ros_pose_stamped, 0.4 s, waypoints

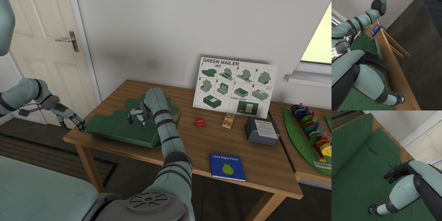R 588 7 806, 0 0 -100, 19 98 0, 58, tips 13 4 105, 18 75 106, 3 75 105. L 430 216 860, 1 -10 -99, -12 99 -10, 58, tips 13 -4 104, 17 -75 105, 4 -75 105. Base. Camera 42 -263 1323, 79 19 -58, 26 -97 3
right_pose: {position: {x: 0.5883, y: 0.0070, z: 0.8060}, orientation: {x: -0.096, y: -0.995, z: -0.002, w: 0.001}}
right_gripper: {position: 0.0580}
right_thumb: {thumb_x: 0.0126, thumb_y: 0.0040, thumb_z: 0.1049}
right_index: {index_x: 0.0179, index_y: 0.0746, index_z: 0.1057}
right_middle: {middle_x: 0.0030, middle_y: 0.0745, middle_z: 0.1055}
left_pose: {position: {x: 0.4303, y: 0.2163, z: 0.8599}, orientation: {x: -0.058, y: 0.997, z: -0.052, w: 0.002}}
left_gripper: {position: 0.0585}
left_thumb: {thumb_x: 0.0128, thumb_y: -0.0040, thumb_z: 0.1042}
left_index: {index_x: 0.0175, index_y: -0.0750, index_z: 0.1051}
left_middle: {middle_x: 0.0035, middle_y: -0.0751, middle_z: 0.1055}
base: {forward: 0.0000, left: 0.0000, turn_left: 0.000}

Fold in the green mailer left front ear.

right_pose: {position: {x: 0.5885, y: 0.0072, z: 0.7721}, orientation: {x: -0.096, y: -0.995, z: -0.001, w: 0.001}}
right_gripper: {position: 0.0583}
right_thumb: {thumb_x: 0.0126, thumb_y: 0.0038, thumb_z: 0.1048}
right_index: {index_x: 0.0179, index_y: 0.0748, index_z: 0.1057}
right_middle: {middle_x: 0.0031, middle_y: 0.0744, middle_z: 0.1055}
left_pose: {position: {x: 0.4395, y: 0.2192, z: 0.8070}, orientation: {x: -0.058, y: 0.997, z: -0.055, w: 0.002}}
left_gripper: {position: 0.0581}
left_thumb: {thumb_x: 0.0126, thumb_y: -0.0035, thumb_z: 0.1042}
left_index: {index_x: 0.0175, index_y: -0.0757, index_z: 0.1052}
left_middle: {middle_x: 0.0037, middle_y: -0.0757, middle_z: 0.1054}
base: {forward: 0.0001, left: 0.0000, turn_left: 0.000}
